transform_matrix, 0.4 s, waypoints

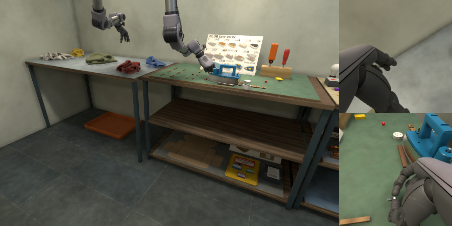R 361 -429 821, 45 -14 -88, -54 -83 -14, 0, tips 15 35 108, 22 55 110, 5 44 68, -12 41 60, -27 39 54. L 592 425 985, 0 0 -100, -100 0 0, 96, tips 15 12 123, 26 -105 124, 5 -106 125, -16 -106 122, -40 -102 103. Base. Camera -1025 -622 1141, 85 31 -43, 35 -94 1
right matrix: 0.718 -0.535 0.445 0.361 -0.533 -0.834 -0.142 -0.429 0.447 -0.136 -0.884 0.821; gripper: 0.000; thumb: 0.015 0.035 0.108; index: 0.022 0.055 0.110; middle: 0.005 0.044 0.068; ring: -0.012 0.041 0.060; little: -0.027 0.039 0.054
left matrix: 0.000 -1.000 0.000 0.592 -1.000 0.000 0.000 0.425 0.000 0.000 -1.000 0.985; gripper: 0.096; thumb: 0.015 0.012 0.123; index: 0.026 -0.105 0.124; middle: 0.005 -0.106 0.125; ring: -0.016 -0.106 0.122; little: -0.040 -0.102 0.103
base: 0.000 0.000 0.000

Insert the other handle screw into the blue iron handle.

right matrix: 0.900 -0.421 0.115 0.333 -0.413 -0.907 -0.085 -0.471 0.140 0.029 -0.990 0.843; thumb: 0.016 0.037 0.108; index: 0.022 0.052 0.108; middle: 0.005 0.043 0.067; ring: -0.011 0.041 0.059; little: -0.027 0.038 0.054
